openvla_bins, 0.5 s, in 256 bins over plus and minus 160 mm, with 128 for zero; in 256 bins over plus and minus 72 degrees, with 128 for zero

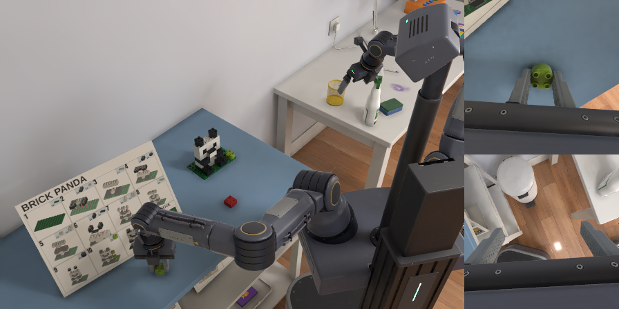R 438 -248 1676, -16 45 88, 87 -35 34, 110. L -214 332 1374, 3 73 68, 100 -1 -3, 30. Base. Camera 1193, -3 -73 -68

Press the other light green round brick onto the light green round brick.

128 128 128 128 128 128 254 149 63 138 128 136 135 0 128 128 128
